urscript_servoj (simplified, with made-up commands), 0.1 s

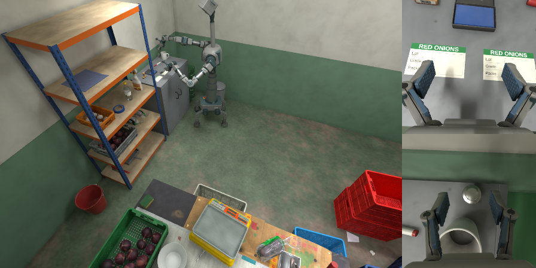R joints 114 -14 119 54 -109 -50 161, 763 -366 112, 52 -18 -83, -32 -95 0, 61. L joints 55 33 -36 105 -139 73 24, 654 151 78, 73 -32 -60, -37 -93 4, 96. Torso joints 299. Base. Camera 185 2451 1419, -1 -67 -74, -100 1 0
right: servoj([1.9858, -0.2398, 2.0761, 0.9359, -1.8986, -0.8783, 2.8156])
right: rq_move(93)
left: servoj([0.9660, 0.5760, -0.6352, 1.8269, -2.4198, 1.2728, 0.4145])
left: rq_move(0)
set_torso([0.299])
set_base([0.000, 0.000, 0.0000])

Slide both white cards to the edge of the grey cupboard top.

right: servoj([1.9690, -0.2333, 2.0693, 0.9168, -1.8958, -0.8664, 2.8263])
left: servoj([1.0345, 0.4724, -0.7017, 1.6564, -2.4511, 1.2426, 0.3548])
set_base([0.000, 0.000, 0.0005])
